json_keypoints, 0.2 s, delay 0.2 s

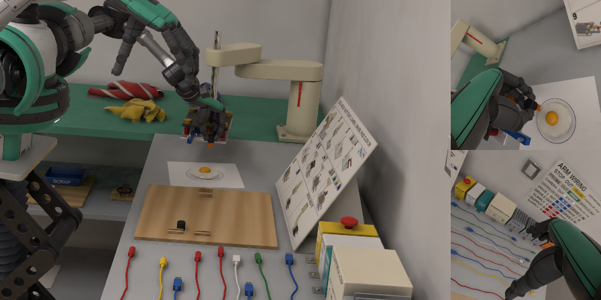R 393 -472 456, 0 0 -100, 100 0 0, 96, tips 15 -12 123, 21 106 124, 4 106 125, -13 107 122, -28 104 102. L 438 328 115, 1 10 -99, -77 -64 -7, 5, tips 14 -37 123, 27 -60 125, 5 -53 124, -10 -43 55, -22 -42 50. Base. Camera 565 -1638 713, -4 95 -31, 99 7 8
{"right": {"points": [392.6, -471.6, 576.0, 335.1, -471.6, 455.8, 451.1, -471.6, 456.2], "thumb": [15.0, -12.0, 123.1], "index": [21.1, 105.7, 124.2], "middle": [4.0, 106.2, 125.3], "ring": [-12.5, 106.7, 121.6], "little": [-28.2, 104.4, 102.2]}, "left": {"points": [436.8, 316.0, 234.4, 428.2, 320.1, 114.2, 447.2, 335.9, 115.9], "thumb": [13.6, -36.8, 123.1], "index": [26.7, -59.6, 125.0], "middle": [5.4, -53.4, 124.0], "ring": [-9.8, -43.1, 55.5], "little": [-21.9, -41.9, 50.5]}, "base": [0.0, 0.0, 0.000]}

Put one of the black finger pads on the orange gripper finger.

{"right": {"points": [392.8, -472.2, 575.7, 335.3, -472.1, 455.5, 451.3, -472.2, 456.0], "thumb": [14.9, -11.9, 123.1], "index": [21.1, 105.6, 124.3], "middle": [3.9, 106.2, 125.3], "ring": [-12.6, 106.7, 121.6], "little": [-28.2, 104.3, 102.2]}, "left": {"points": [436.8, 311.3, 226.3, 430.0, 320.9, 106.5, 445.3, 333.6, 108.3], "thumb": [20.3, -59.5, 113.2], "index": [20.8, -40.7, 116.6], "middle": [5.4, -48.4, 121.1], "ring": [-9.9, -43.3, 55.2], "little": [-21.6, -41.9, 50.5]}}
